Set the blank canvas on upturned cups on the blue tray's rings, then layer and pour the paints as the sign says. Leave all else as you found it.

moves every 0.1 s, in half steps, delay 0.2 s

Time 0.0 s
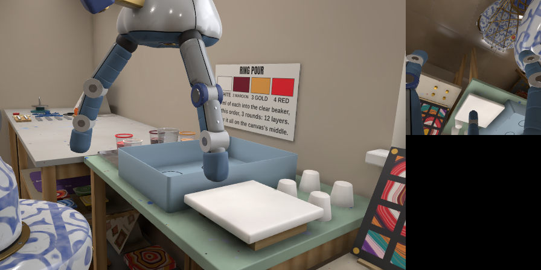C511 R494516322501600500448501585142t500418647i571541647m429541647e417432342

hold
B503500501
B512502504
B523504508
B533505511
B540506513
B542506513
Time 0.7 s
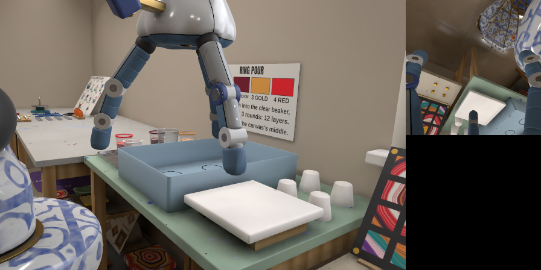C511 R499516328501600500447501585142t500418647i571541647m429541647e420432345

B540506513
B534505511
B526504509
B515503505
hold
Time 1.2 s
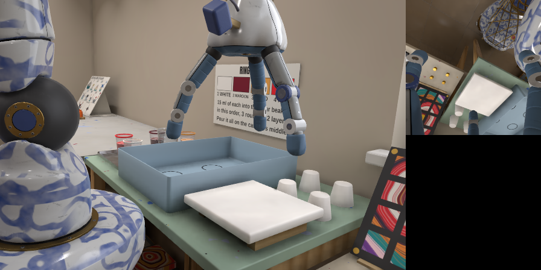C511 R515517345501600499443501582142t500418647i571541647m429541647e436432358

hold
hold
hold
hold
hold
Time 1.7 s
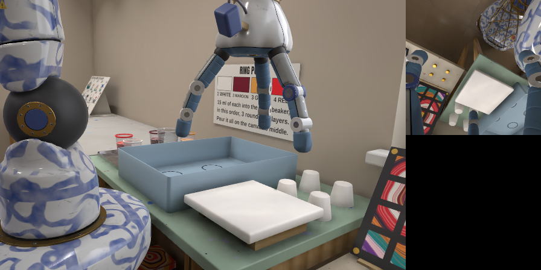C511 R516516347501600500443501582142t500418647i571541647m429541647e438432361

R508502509500502500500
R516504521500504500500t500503500i498499500m502499500
R533506539500506500500t500508500i493496500m507496500
R548508555500510497500t500512500i490494500m510494500
R561514570500512497500t500510500i491495500m509495500
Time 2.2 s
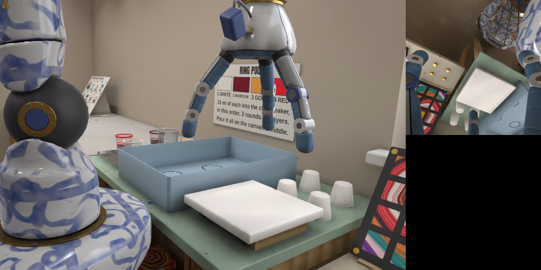C511 R519517350501600499444501583142t500420647i569540647m431540647e440432362

R568514578500514497500t500508500i491495500m509495500
R568514581500514497500t500506500i491495500m509495500
R568514581500514497500t500505500i491495500m509495500
R568516581501514496500t500506500i491495500m509495500
R571516581501516496500t500507500i491495500m509495500
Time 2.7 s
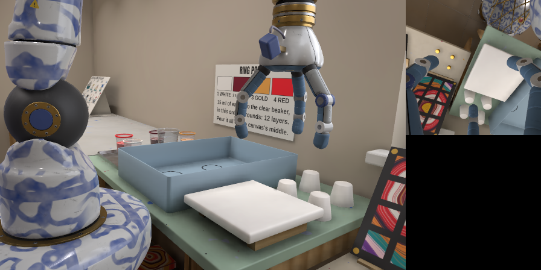C511 R535520369502600498454503589111t500435647i554531647m446531647e454433366

R571514581501516496500t500507500i491494500m509494500
R571514581501514496500t500508500i490494500m510494500
R568514581501514496500t500508500i491495500m509495500
R568514581500514497500t500508500i496498500m504498500
R571516581500514497500t500508500i496498500m504498500
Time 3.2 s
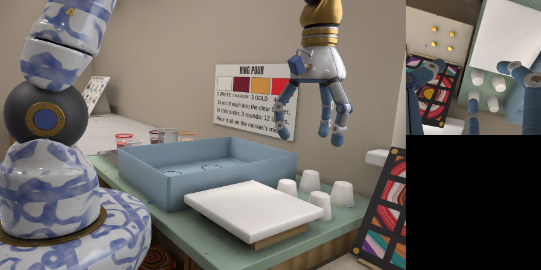C511 R553524391504600498466504594082t500446647i541523647m459523647e472438376

R571516581501514496500i499499500m501499500
R569514579501514496500t500507499i488493497m512493497
R568514581501514496500t500502500i499499500m501499500
R571514581501516496500t500505499i496498499m504498499
R571516578501516496500t500502500i504503501m496503501
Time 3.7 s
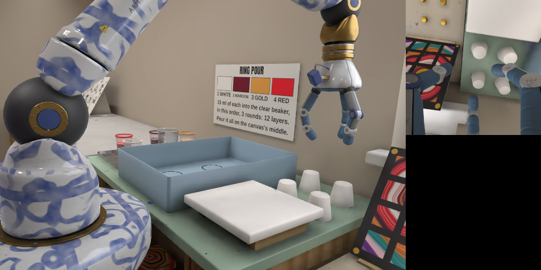C511 R571528412506600497479504598061t500457647i532518646m468518646e490449388

R566526571501514496500
R558538562501510496500
R539558537501506498500
R520570511501502498500i501500500m499500500
R508558496
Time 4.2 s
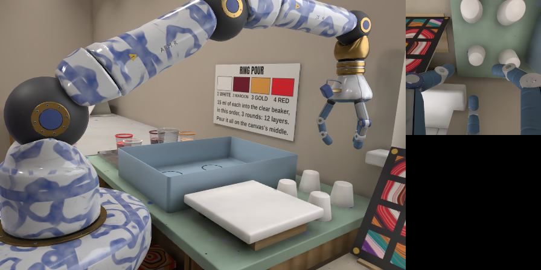C511 R588536431507600496491505599065t500459646i535520647m465520647e507472400

R503536497
R503518500
hold
hold
hold
